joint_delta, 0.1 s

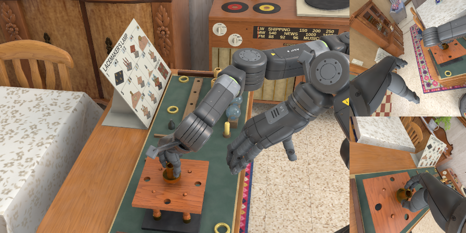R joints 92 -10 -93 49 62 -108 117, 566 17 193, -1 0 -100, 46 -89 -1, 33, tips 14 23 124, 23 71 125, 6 71 125, -10 42 59, -22 40 54. L joints 115 59 -68 118 90 -103 57, 380 246 432, 0 0 -100, -100 0 0, 96, tips 15 12 123, 21 -106 124, 4 -106 125, -13 -107 122, -28 -104 102. Torso joints 370. Base. Camera 545 818 994, 0 -79 -61, -100 4 -6

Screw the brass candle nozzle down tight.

R501507499513498505492499t501500500i500500501m500500500r500499504l500500502 B500500500
